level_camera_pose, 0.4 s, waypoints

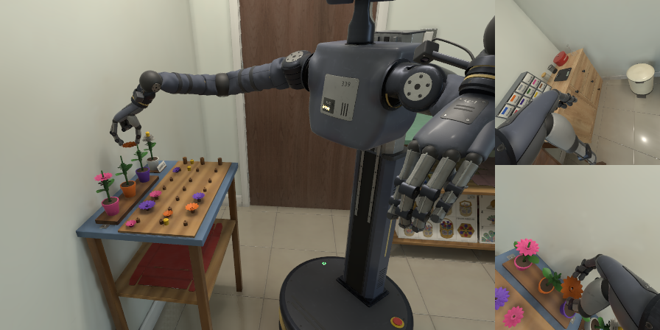R -432 372 1031, -2 100 0, -100 -2 -5, 40, tips 15 20 124, 24 74 125, 6 76 125, -10 43 56, -22 41 51. L 224 228 357, 0 100 0, 85 0 53, 96, tips 15 12 123, 21 -106 124, 4 -106 125, -13 -107 122, -28 -104 102. Base. Camera 588, -2 43 90, 100 5 0
R392593508498600500400498495040t500500500i500500500m500500500r500500500l500500500 L556557339500600500585500553096t500500500i500500500m500500500r500500500l500500500 B500500500

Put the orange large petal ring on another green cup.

R390593505500600499400500494025t501517496i499493499m500490497r500499501
